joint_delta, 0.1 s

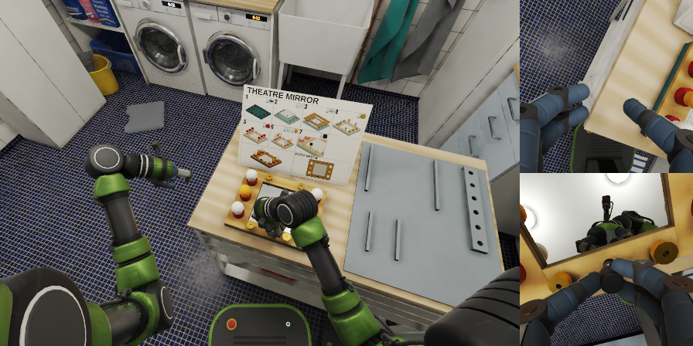R joints -27 -11 121 20 -76 151, 389 -24 63, 0 0 -100, -54 -84 0, 8, tips 0 -11 142, 12 13 146, -12 14 146. L joints 21 5 115 59 -109 94, 509 250 147, 28 -19 -94, 5 -98 21, 32, tips 0 25 146, 12 -24 147, -12 -24 146. Torso joints 675. Base. Head 0 57. Camera 102 1 827, 54 0 -84, 0 -100 0

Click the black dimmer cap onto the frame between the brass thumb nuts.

R500497483502519493492t500531480i500470484m500471485 L500500500500500500499t500500500i500500500m500500500
